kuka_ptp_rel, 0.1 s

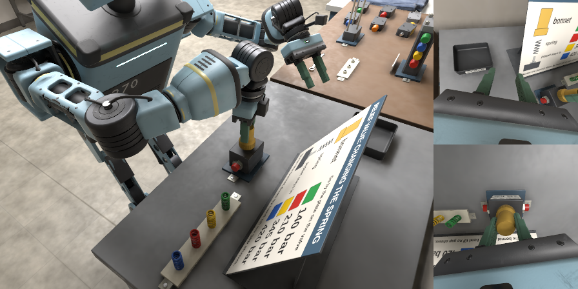R joints 120 2 -83 80 -89 98 -120, 488 59 117, -1 -1 -100, -32 95 0, 34. L joints 71 54 -20 125 -122 83 27, 550 287 189, 72 -24 -65, -32 -95 0, 44. Torso joints 390. Base. Camera 837 -422 646, -50 52 -69, 74 67 -4

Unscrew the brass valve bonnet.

R: PTP_REL {A1 -0.02, A2 -0.06, A3 0.03, A4 -0.03, A5 -0.09, A6 0.14, A7 -11.29}
R: GRIP(1.1)
